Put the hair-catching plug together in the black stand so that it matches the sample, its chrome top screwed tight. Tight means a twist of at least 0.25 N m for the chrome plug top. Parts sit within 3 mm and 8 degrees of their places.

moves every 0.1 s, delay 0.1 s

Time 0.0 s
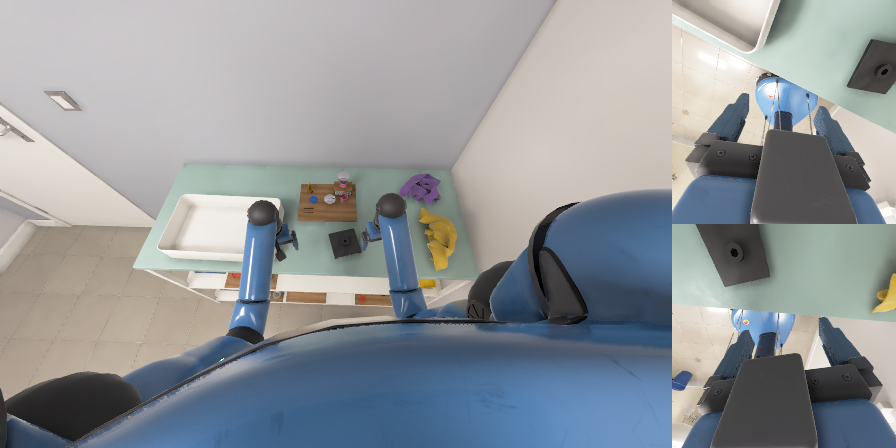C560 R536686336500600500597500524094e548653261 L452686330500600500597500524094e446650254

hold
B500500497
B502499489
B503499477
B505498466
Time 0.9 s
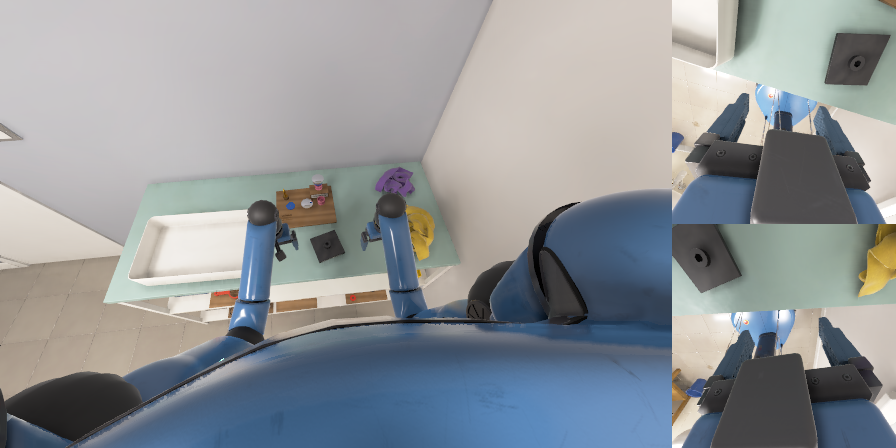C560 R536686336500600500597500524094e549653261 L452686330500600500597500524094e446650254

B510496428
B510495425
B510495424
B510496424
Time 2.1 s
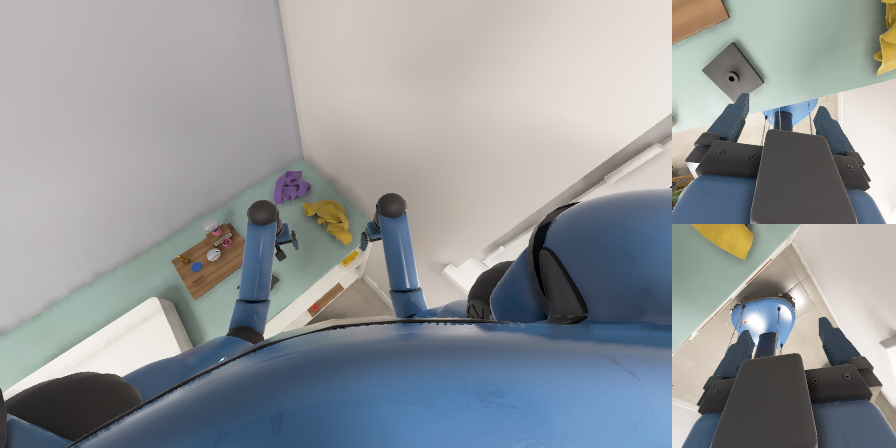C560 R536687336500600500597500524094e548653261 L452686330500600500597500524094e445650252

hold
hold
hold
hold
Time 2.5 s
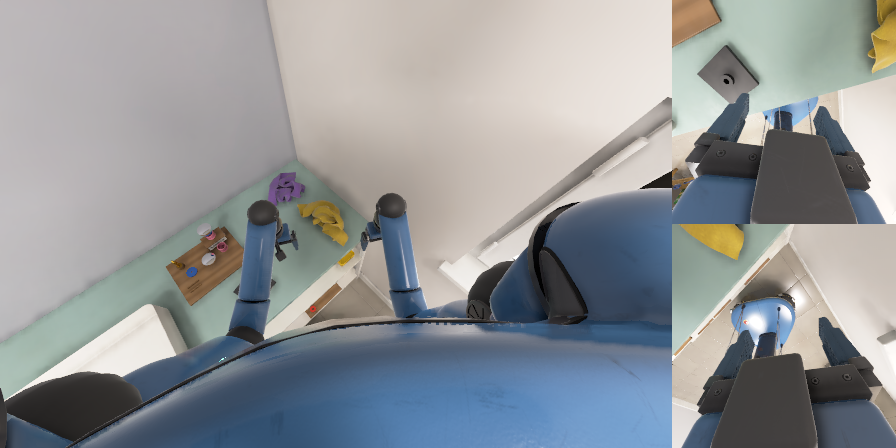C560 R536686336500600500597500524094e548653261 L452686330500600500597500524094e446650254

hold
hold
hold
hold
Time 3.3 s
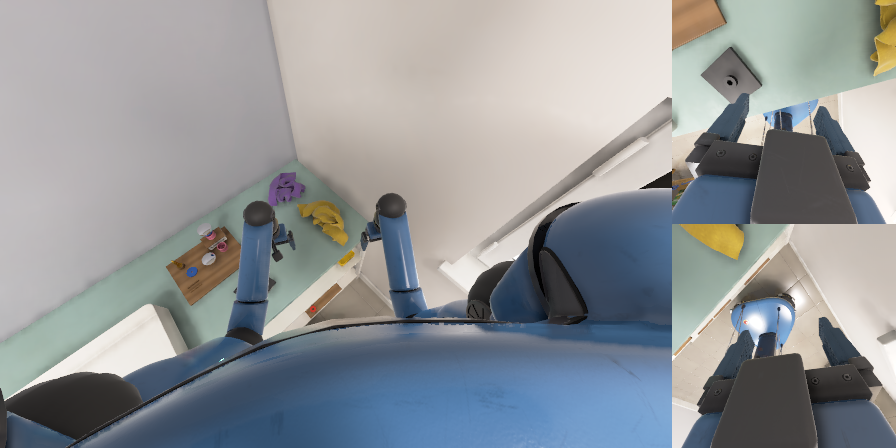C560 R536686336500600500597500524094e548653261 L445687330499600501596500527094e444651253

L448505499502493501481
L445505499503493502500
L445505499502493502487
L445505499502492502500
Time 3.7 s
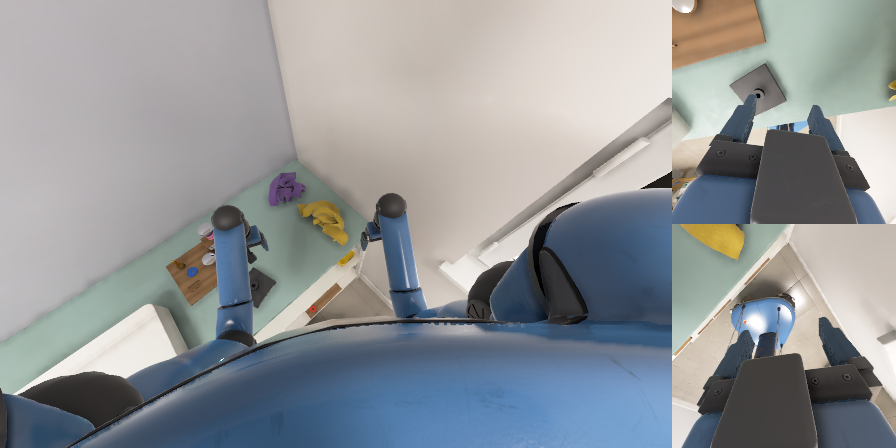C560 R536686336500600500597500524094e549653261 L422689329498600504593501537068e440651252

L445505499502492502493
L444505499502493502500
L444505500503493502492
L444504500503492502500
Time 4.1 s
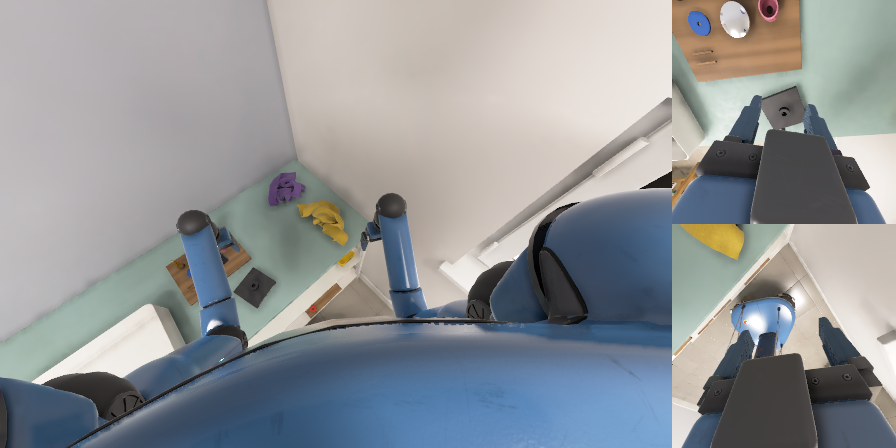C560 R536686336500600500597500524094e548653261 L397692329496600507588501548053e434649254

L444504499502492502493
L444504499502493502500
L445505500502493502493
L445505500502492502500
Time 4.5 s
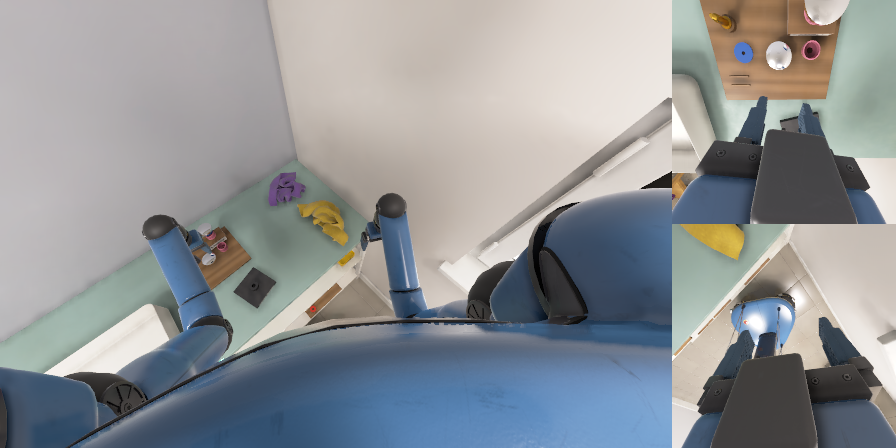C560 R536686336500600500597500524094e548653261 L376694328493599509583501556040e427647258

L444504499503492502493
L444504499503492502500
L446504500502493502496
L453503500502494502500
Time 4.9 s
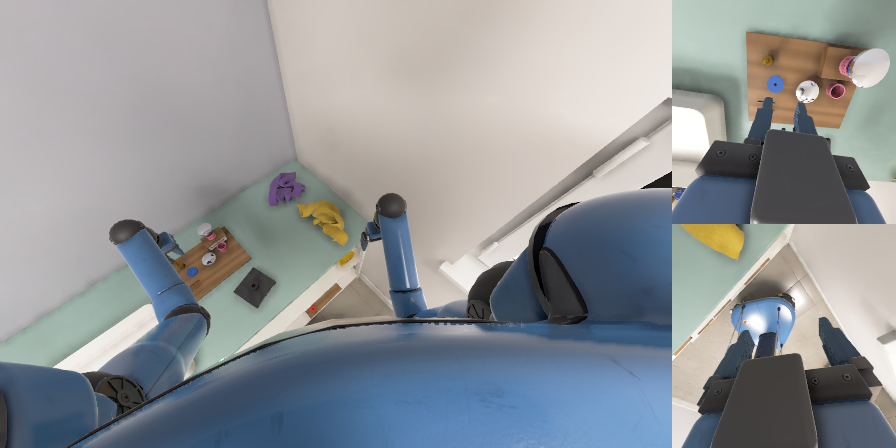C560 R536686336500600500597500524094e548653261 L351696328490599511575500566028e415642263

L463502500502495502500
L479500500
L493499500500499501500
hold
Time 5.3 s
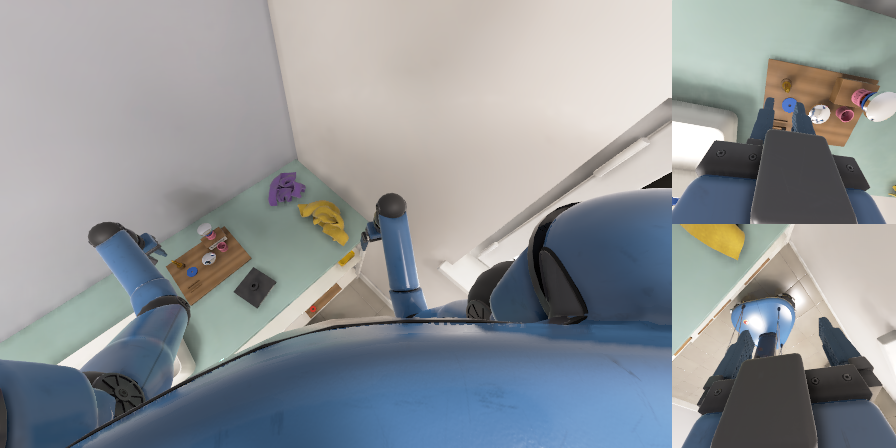C560 R536686336500600500597500524094e549653261 L338697328488599513572500570028e405636267

hold
hold
hold
R500502500 L500502500
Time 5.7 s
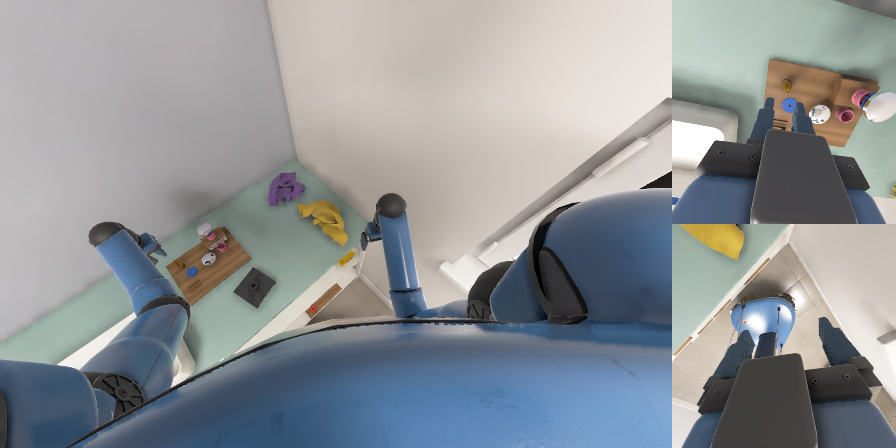C560 R536686336500600500597500524094e548653261 L338697328488598512571500570028e405636267

R500509500e500509500 L500509500e500509500
R500517500e500518500 L501517500e500518500
R500521500e500522500 L501521500e500522500
R500520500e500521500 L500520501e500521500
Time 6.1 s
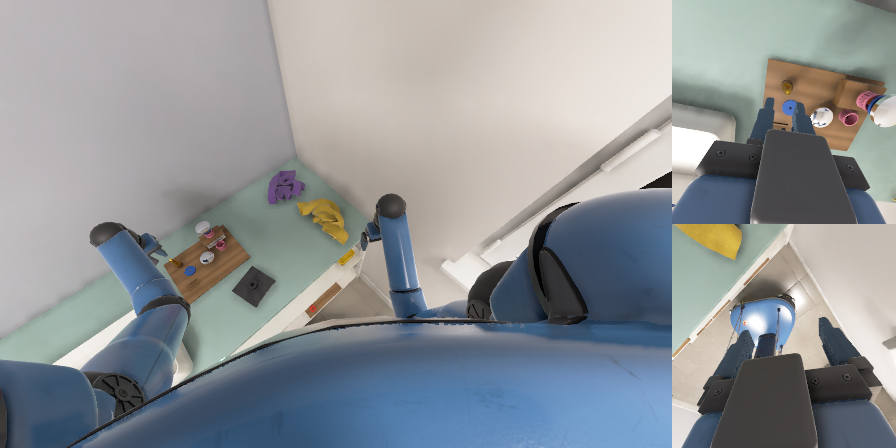C560 R536687336500600500597500524094e548653261 L338698328488598512571500570028e405636267

R500516500e500519500 L500516500e500519500
R500508500e500511501 L500508500e500511500
hold
hold
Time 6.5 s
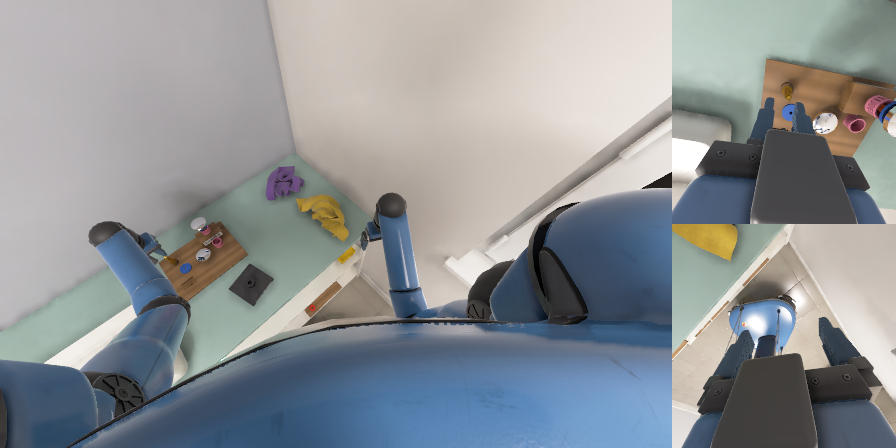C560 R536686336500600500597500524094e549653261 L338697328488598512571500570028e405636267

L500500499
hold
hold
L501507502
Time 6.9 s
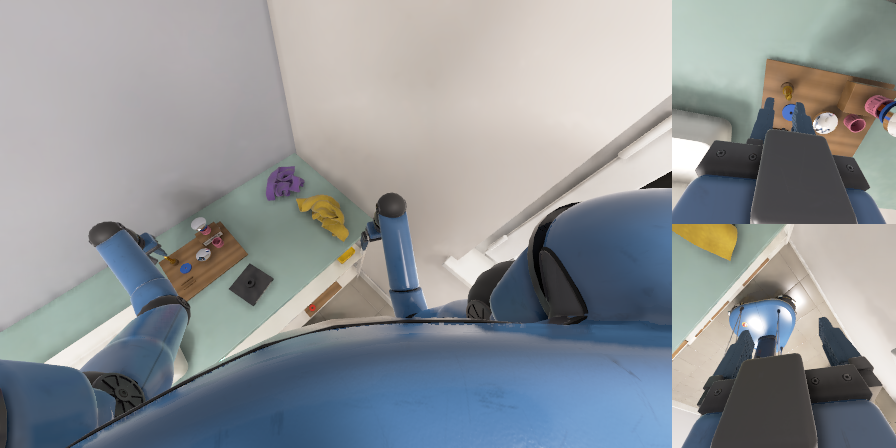C560 R536686336500600500597500524094e548653261 L338697328488598512571500570028e405636267

L503516505
L502525506
L499532505
L497529504
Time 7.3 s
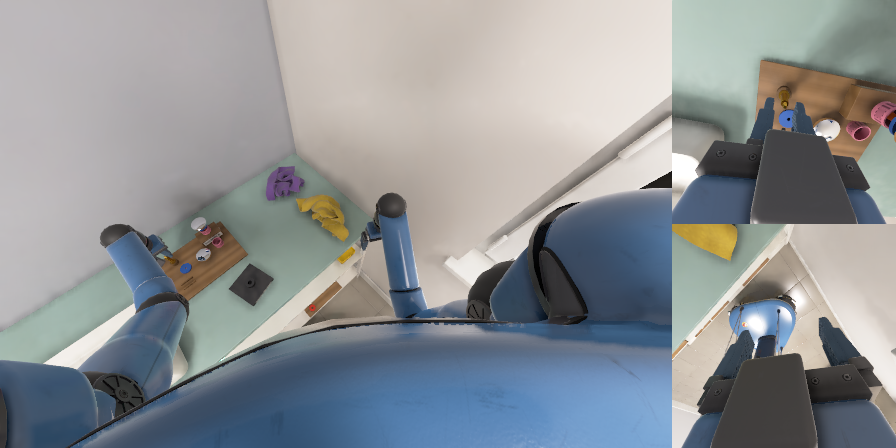C560 R536686336500600500597500524094e548653261 L338706330488598512571500570028e404635269

L497521503
R500500499 L499511501
L500503500
hold
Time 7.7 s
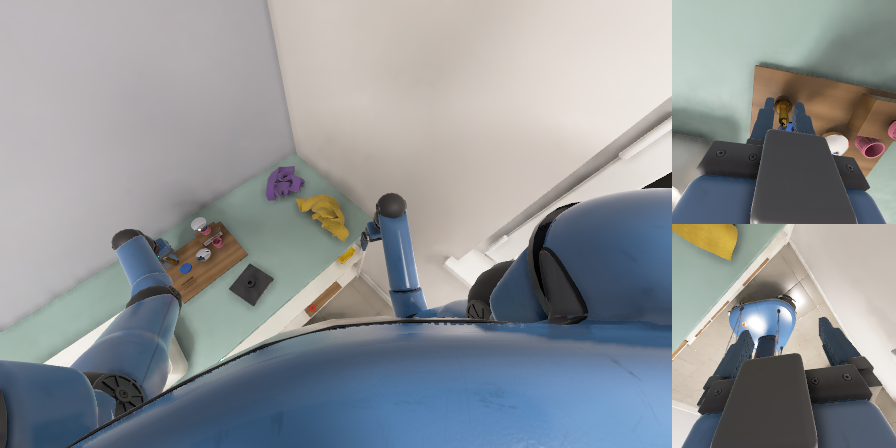C560 R536686336500600500597500524094e549653261 L338714331488598512571500570028e401631272

L500500499500500500478
hold
L500500500
hold
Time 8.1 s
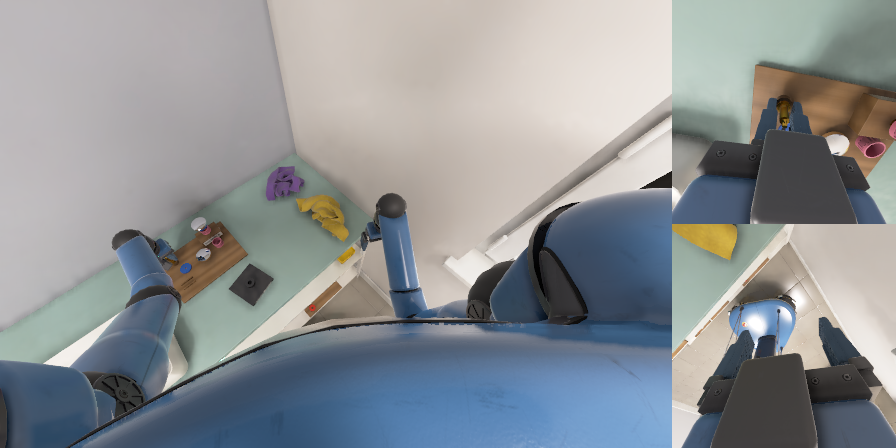C560 R536686336500600500597500524094e548653261 L338714331488598512571500570014e401631272

hold
hold
hold
hold
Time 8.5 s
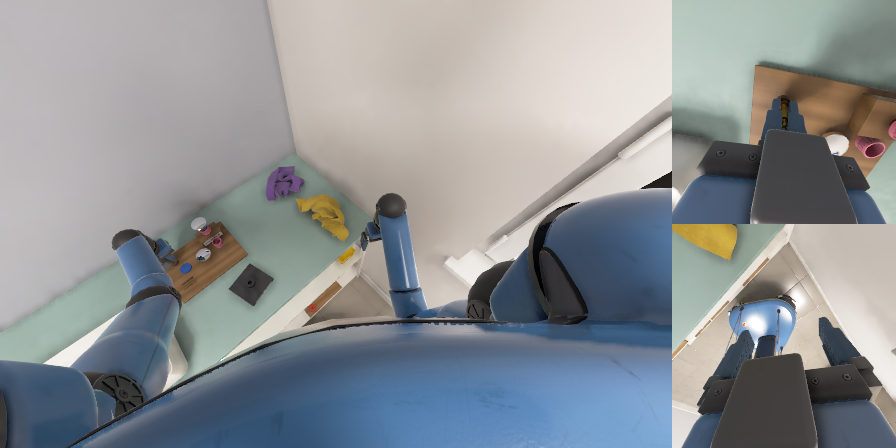C560 R536686336500600500597500524094e548653261 L338714331488598512571500570011e401631272

L500488500
L503478499
L518478495500498500500
L536485490500496500500
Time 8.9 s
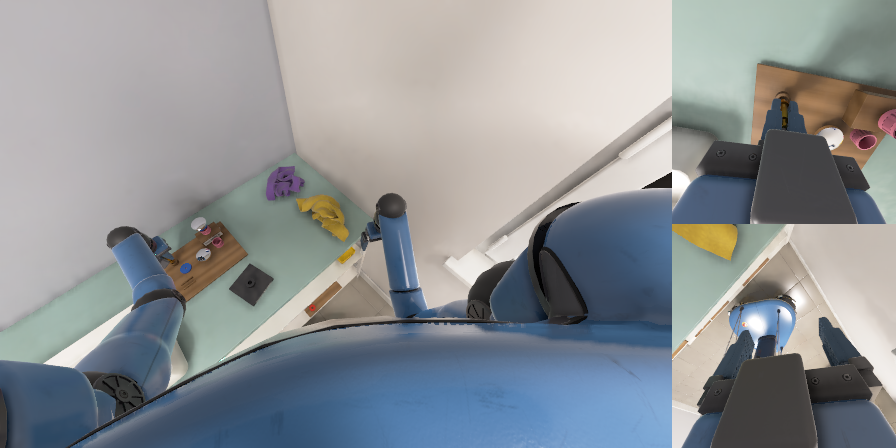C560 R536686336500600500597500524094e549653261 L341707330488598512570500571011e406636268

L546492488500496500500
L548497487500496499500
L549499487500495499500
L549500488500495500500
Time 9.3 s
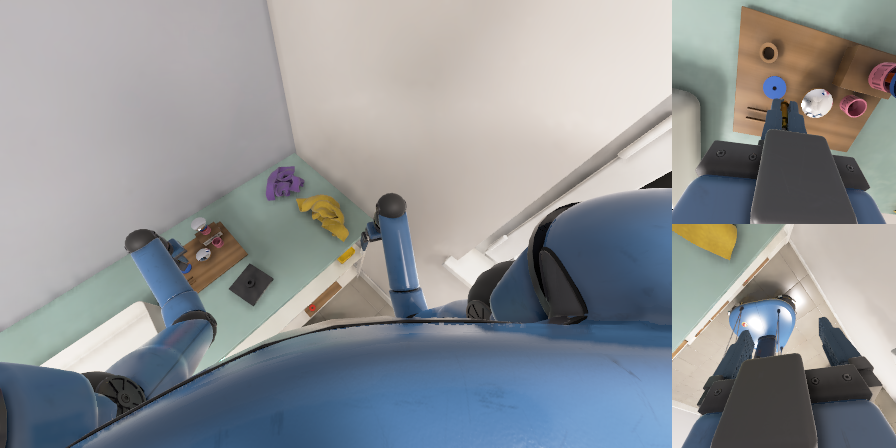C560 R536686336500600500597500524094e548653261 L361704324487598512565500576011e422646258

L549501488500496500500
L549501487500496499500
L548500487500495499500
L548500487500495500500
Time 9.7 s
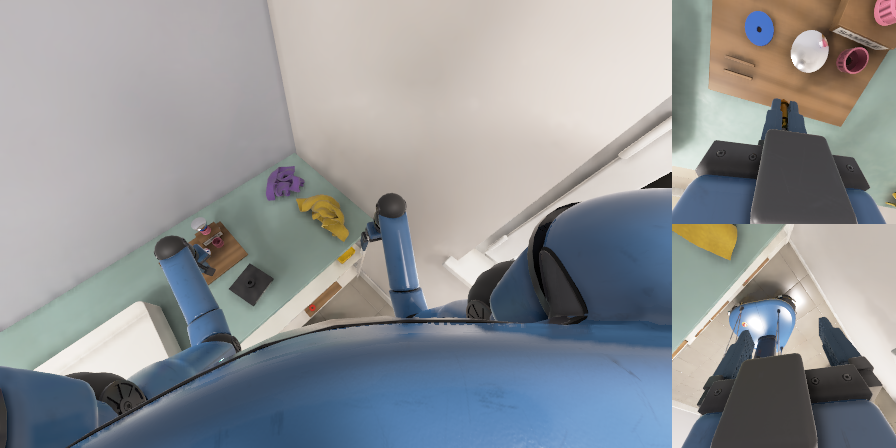C560 R536686336500600500597500524094e549653261 L383705319486598511560500580011e435651246

L549501487500495500500
L549501487500496500500
L548501487500496499500
L547501488500496499500
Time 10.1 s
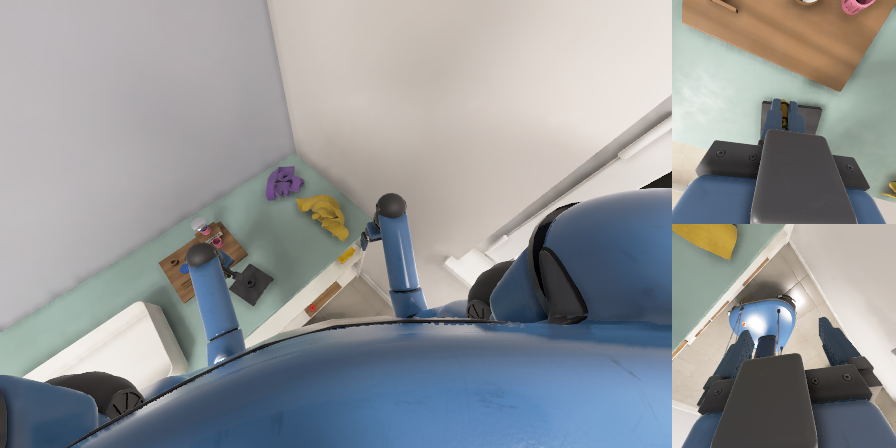C560 R536686336500600500597500524094e548653261 L402705314485598510555500583011e442653237

L540501490500496499500
L531501492
L517500496500499499500
hold
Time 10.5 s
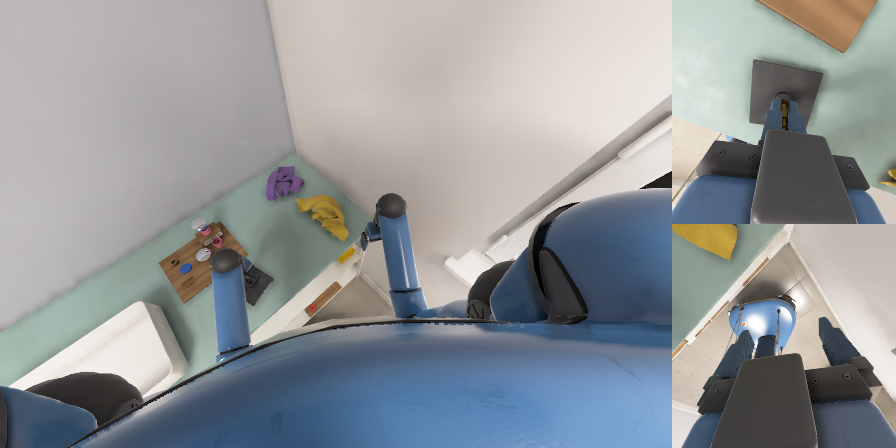C560 R536686336500600500597500524094e548653261 L418705310485598509551500586011e445653227

L500500500
hold
L500500500
L499502501
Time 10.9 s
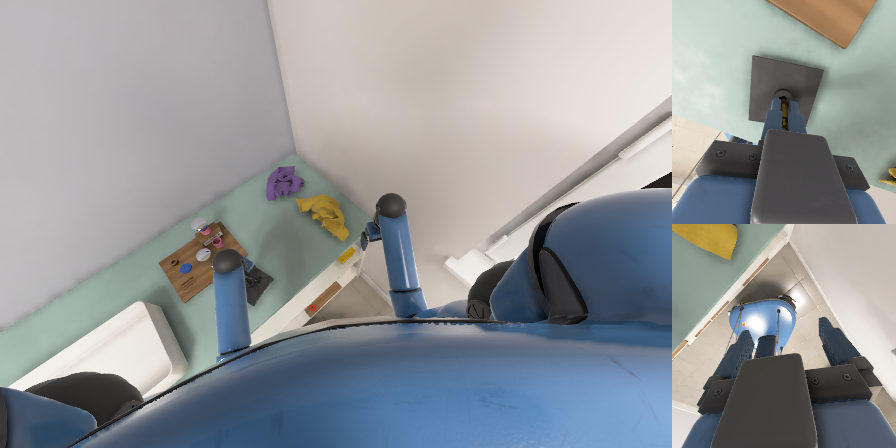C560 R536686336500600500597500524094e549653261 L418705310485599509551500586011e446653227

L499505501
L499507500
L500507500
L500507500
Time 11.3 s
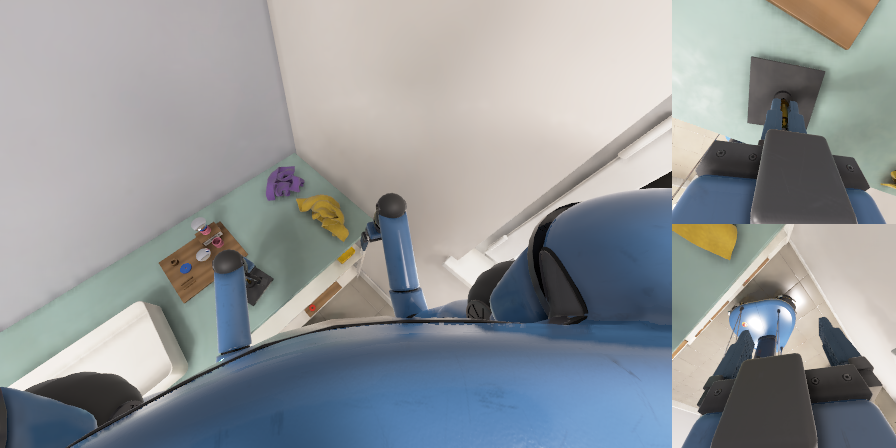C560 R536686336500600500597500524094e548653261 L418708310485599509551500586011e446653227

L500508500
L500509500
L500510500
L500506500
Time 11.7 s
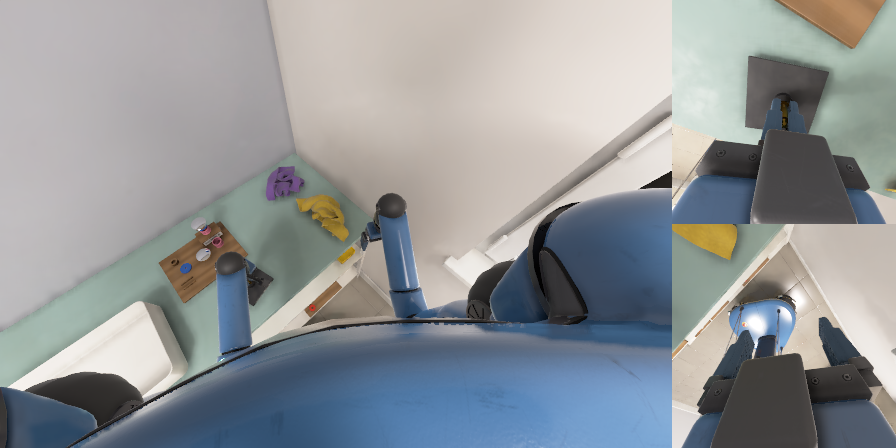C560 R536686336500600500597500524094e548653261 L418712310485599509551500586011e445653227

hold
hold
L500502500500500500514
hold
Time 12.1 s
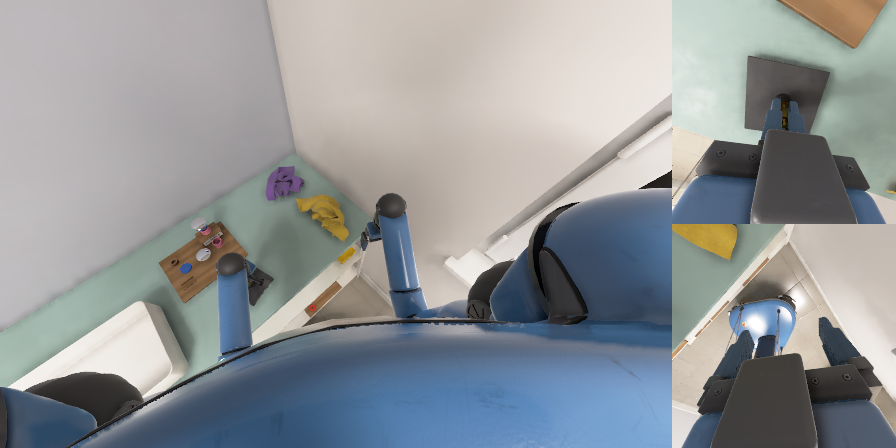C560 R536686336500600500597500524094e548653261 L418712310485598509551500586011e445653227

hold
hold
hold
hold
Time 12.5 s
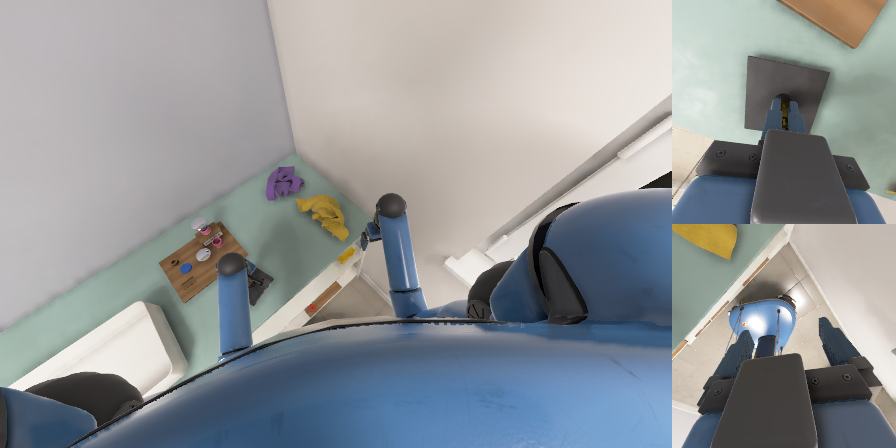C560 R536686336500600500597500524094e548653261 L418712310485598509551500586011e445653227

hold
hold
hold
hold
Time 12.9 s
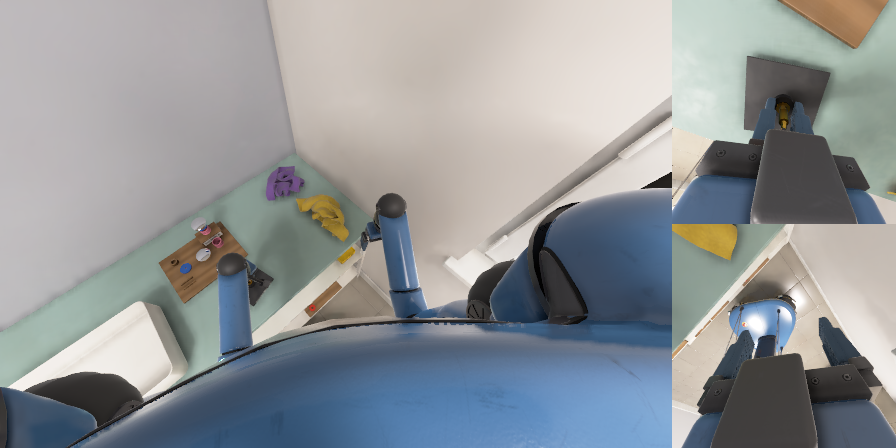C560 R536686336500600500597500524094e549653261 L418713310485598509551500586025e446653227

L500493500
L500481500
L496471504500500501503
L490468510
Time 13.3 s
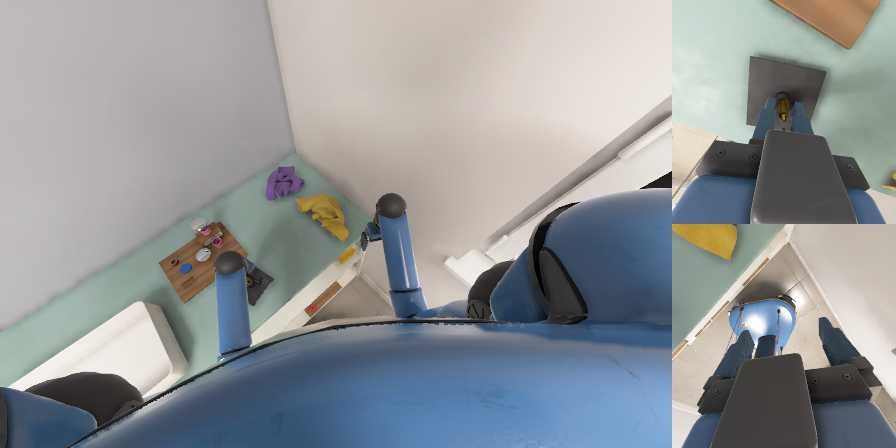C560 R536686336500600500597500524094e548653261 L417705311485598509551500586025e445653228

L482476519501501502508
L472491530502502503500
L466502535502502504510
L465505537502503504500
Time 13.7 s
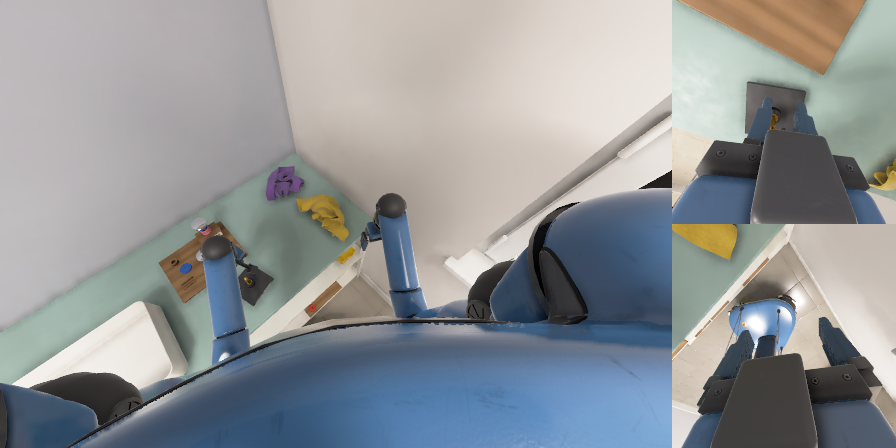C560 R536686336500600500597500524094e548653261 L408700320482598512553500585039e443653236

L465506537503503504506
L465506536503502504500
L466507536503502504506
L466509536503503504500
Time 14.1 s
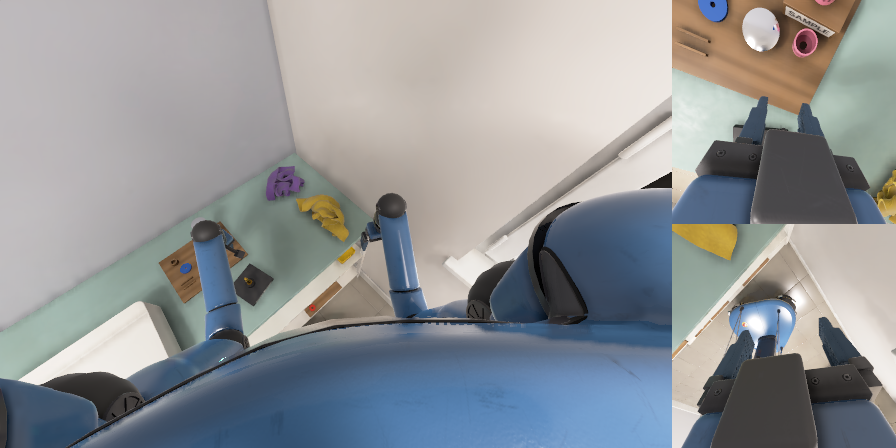C560 R536686336500600500597500524094e549653261 L392702336477596516556500583051e437651251

L470510532503502504500
L476511525502501503500
L484509516502501502500
L493504507
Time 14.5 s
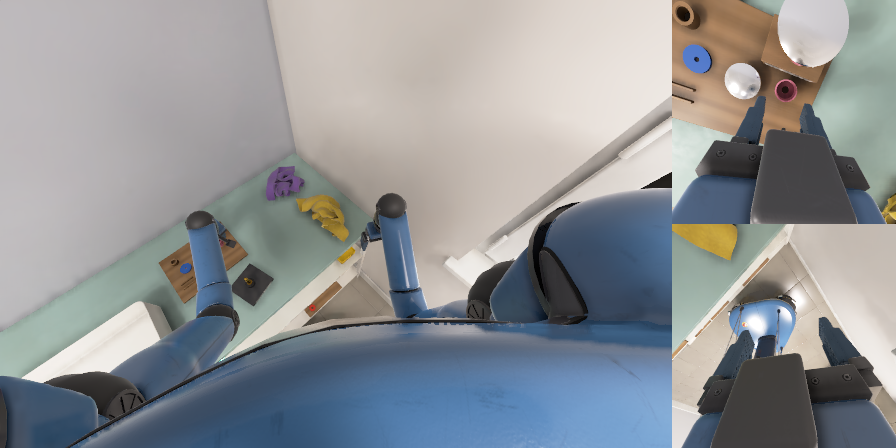C560 R536686336500600500597500524094e549653261 L380707349473594519558500582051e430646264

hold
hold
hold
hold
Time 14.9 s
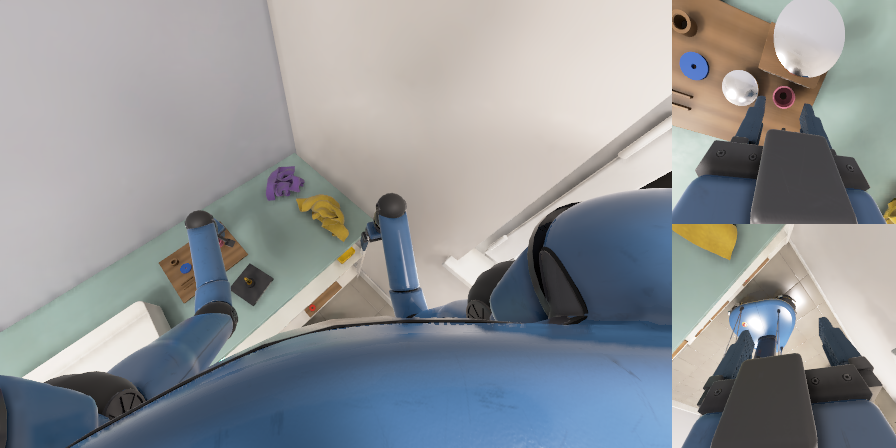C560 R536686336500600500597500524094e548653261 L379708350473594520558500581051e429645266

L497512502
L493523505
L493524505
L495518504
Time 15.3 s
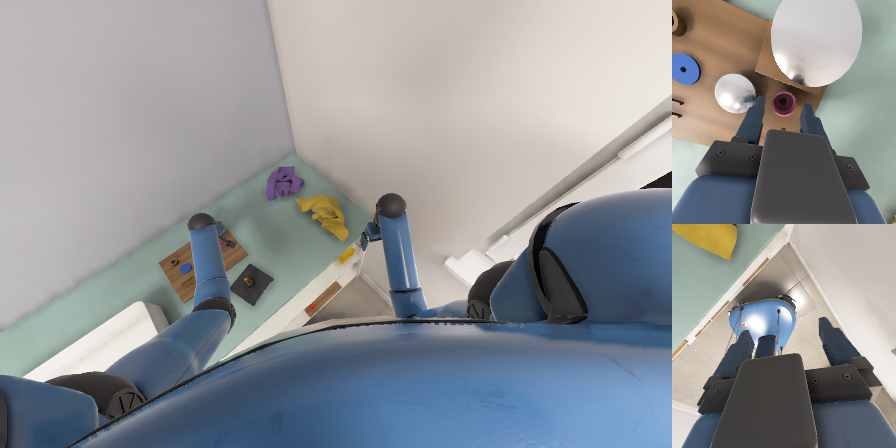C560 R536686336500600500597500524094e549653261 L377715352473594520558500581051e427643269

L497510502
hold
hold
L501500499500500500474
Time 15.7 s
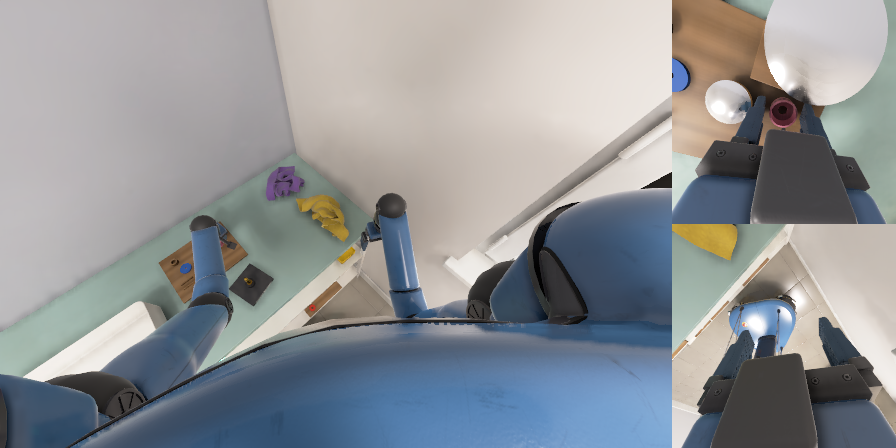C560 R536686336500600500597500524094e548653261 L376718352472594520558500581051e426642271

hold
L500500500
hold
hold
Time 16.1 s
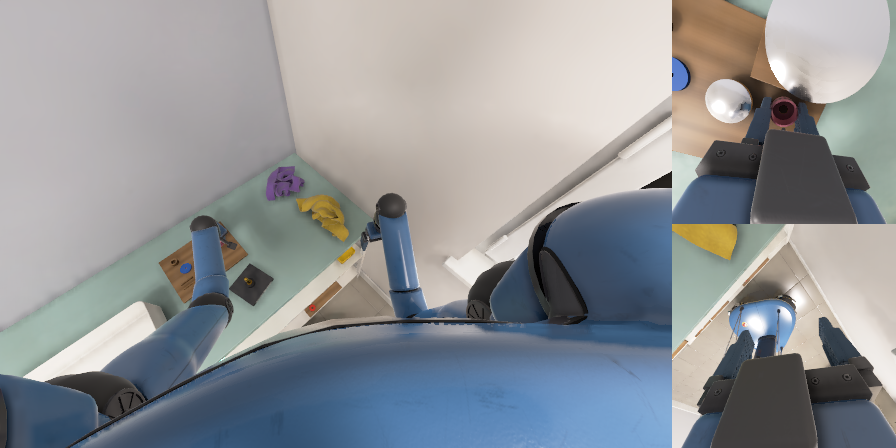C560 R536686336500600500597500524094e548653261 L376718352473594520558500581035e426642270

hold
hold
hold
L503490497500502500500
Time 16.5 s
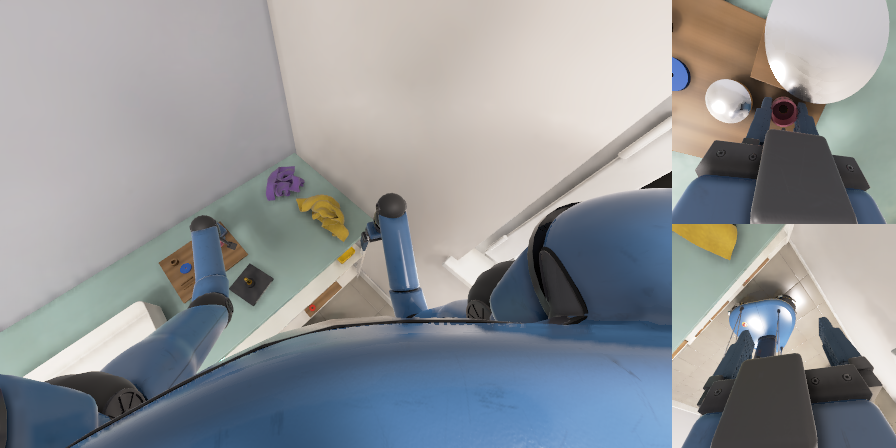C560 R536686336500600500597500524094e548653261 L376718352473594520558500581034e426642271

L507480493500503500500
L516476484500505500500
L525476474500507500500
L531479469500508500500
